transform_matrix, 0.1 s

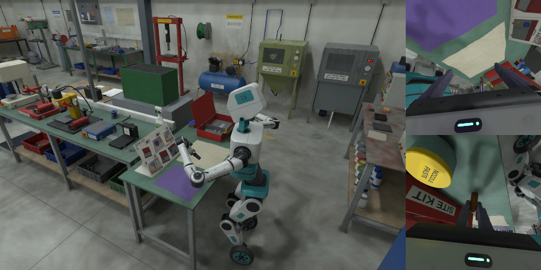R 176 -581 39, 53 47 -71, -66 75 0, 22. L 430 67 194, -12 -65 -75, 84 -47 27, 128. Base. Camera -59 1495 1219, 24 -83 -50, -96 -27 0
right matrix: -0.527 -0.663 0.531 0.176 -0.470 0.748 0.468 -0.581 -0.708 -0.003 -0.706 0.039; gripper: 0.022
left matrix: 0.522 0.844 -0.124 0.430 0.598 -0.466 -0.653 0.067 -0.608 0.267 -0.748 0.194; gripper: 0.128
base: 0.000 0.000 0.000

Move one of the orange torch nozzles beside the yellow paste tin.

right matrix: -0.533 -0.663 0.526 0.175 -0.470 0.749 0.467 -0.582 -0.703 0.001 -0.711 0.037; gripper: 0.000
left matrix: 0.407 0.902 -0.146 0.430 0.708 -0.413 -0.573 0.029 -0.576 0.130 -0.807 0.186
